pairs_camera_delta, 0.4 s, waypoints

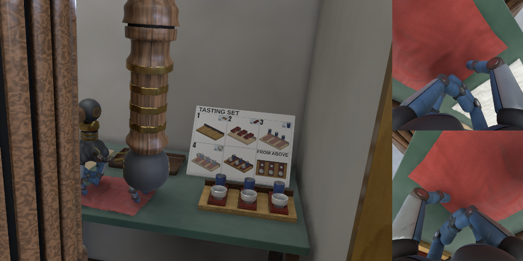R -195 226 1310, -6 96 28, 22 -26 94, 58, tips 0 -36 175, -26 0 111, -1 41 178, 14 0 140. L -385 201 1349, -6 96 28, -22 26 -94, 64, tips 0 42 179, -25 0 113, 0 -42 178, 16 0 148. Base. Camera 617, 6 -96 -28

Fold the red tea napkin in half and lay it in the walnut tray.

R: position x=+0 y=+2 z=+0 rotation rx=-0.2 ry=-0.2 rz=+0.0 grip=+1 thumb thumb_x=+0 thumb_y=+0 thumb_z=+0 index index_x=+1 index_y=+0 index_z=+4 middle middle_x=+0 middle_y=+2 middle_z=+2 ring ring_x=+5 ring_y=+0 ring_z=-7 | L: position x=+0 y=+2 z=+0 rotation rx=+0.0 ry=-0.4 rz=-0.2 grip=-1 thumb thumb_x=+0 thumb_y=-1 thumb_z=-1 index index_x=-1 index_y=+0 index_z=+0 middle middle_x=+0 middle_y=+0 middle_z=+0 ring ring_x=+6 ring_y=+0 ring_z=-8
